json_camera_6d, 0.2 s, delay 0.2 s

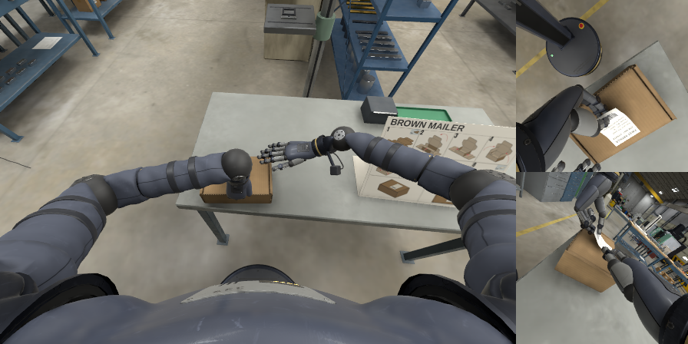R 102 -12 733, -24 49 84, -97 -21 -15, 30, tips 56 104 75, 27 143 97, 5 154 102, -18 145 98, -40 123 85. L -76 23 676, -3 -30 95, 6 -95 -30, 0, tips 16 -40 124, 24 -52 125, 7 -51 124, -10 -43 56, -22 -41 51. Base. Head 0 59. Camera 1502, 0 -52 -85
{"right": {"position": [0.102, -0.012, 0.733], "rotation": [-0.102, 0.846, -0.523, -0.966, -0.211, -0.152], "gripper": 0.030, "thumb": [0.056, 0.104, 0.075], "index": [0.027, 0.143, 0.097], "middle": [0.005, 0.154, 0.102], "ring": [-0.018, 0.145, 0.098], "little": [-0.040, 0.123, 0.085]}, "left": {"position": [-0.076, 0.023, 0.676], "rotation": [-0.998, -0.051, -0.044, 0.062, -0.951, -0.302], "gripper": 0.000, "thumb": [0.016, -0.040, 0.124], "index": [0.024, -0.052, 0.125], "middle": [0.007, -0.051, 0.124], "ring": [-0.010, -0.043, 0.056], "little": [-0.022, -0.041, 0.051]}, "base": [0.000, 0.000, 0.000], "head": [0.001, 1.023]}

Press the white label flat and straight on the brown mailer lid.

{"right": {"position": [0.097, -0.015, 0.736], "rotation": [-0.089, 0.851, -0.517, -0.965, -0.202, -0.166], "gripper": 0.030, "thumb": [0.056, 0.104, 0.075], "index": [0.027, 0.143, 0.097], "middle": [0.005, 0.154, 0.102], "ring": [-0.018, 0.145, 0.098], "little": [-0.040, 0.123, 0.084]}, "left": {"position": [-0.076, 0.023, 0.676], "rotation": [-0.998, -0.051, -0.044, 0.062, -0.951, -0.301], "gripper": 0.000, "thumb": [0.016, -0.049, 0.121], "index": [0.023, -0.047, 0.123], "middle": [0.006, -0.045, 0.120], "ring": [-0.010, -0.043, 0.056], "little": [-0.021, -0.041, 0.051]}, "base": [0.000, 0.000, 0.001], "head": [0.000, 1.023]}
